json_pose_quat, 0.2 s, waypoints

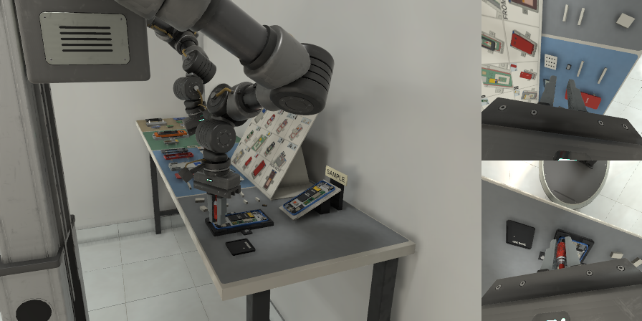R 276 11 41, 0 0 -100, -59 81 0, 15. L 338 348 133, 35 5 -94, -94 1 -35, 22. Base. Camera 105 -773 430, 27 92 -29, 96 -28 0
{"right": {"position": [0.276, 0.011, 0.041], "rotation": [0.000, 0.312, -0.950, -0.001], "gripper": 0.015}, "left": {"position": [0.338, 0.348, 0.133], "rotation": [0.143, -0.695, 0.696, -0.105], "gripper": 0.022}, "base": [0.000, 0.000, 0.000]}

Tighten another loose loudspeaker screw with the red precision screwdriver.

{"right": {"position": [0.277, 0.011, 0.043], "rotation": [0.001, 0.601, -0.800, 0.003], "gripper": 0.000}, "base": [0.000, 0.000, 0.001]}
